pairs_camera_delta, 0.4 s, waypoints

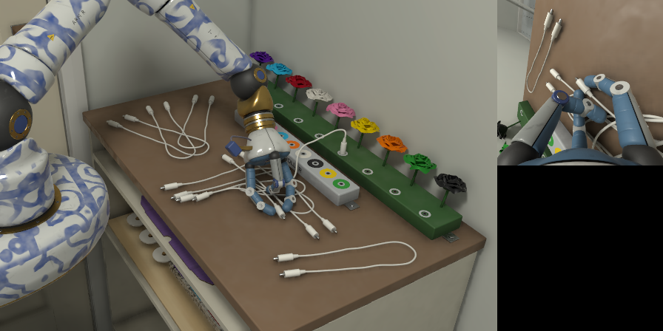R 58 77 1191, 23 96 -17, -27 23 94, 24, tips 0 29 102, 15 7 146, -14 6 145. Base. Camera 1585, 4 -83 -55

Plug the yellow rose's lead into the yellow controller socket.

position x=+0 y=+1 z=+3 rotation rx=-0.5 ry=-0.5 rz=-0.3 grip=+3 thumb thumb_x=+0 thumb_y=+0 thumb_z=+0 index index_x=+0 index_y=+7 index_z=+2 middle middle_x=+0 middle_y=+3 middle_z=+1 | base forward=+0 left=+0 turn_left=+0.0
